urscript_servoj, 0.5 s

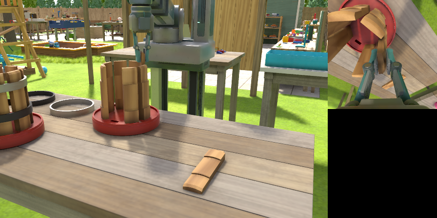R joints -17 100 86 88 0 -100 -26, 647 181 226, 0 0 -100, -68 73 0, 13. Torso joints 634. Base. Camera 1505 651 372, -86 -39 -32, -42 91 0
servoj([-0.2939, 1.7454, 0.086, 0.088, -0.0020, -1.7452, -0.4530])
rq_move(220)
set_torso([0.634])
set_base([0.000, 0.000, 0.0000])

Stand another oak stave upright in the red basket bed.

servoj([-0.2522, 1.7424, 0.094, 0.095, -0.0004, -1.7432, -0.1236])
rq_move(254)
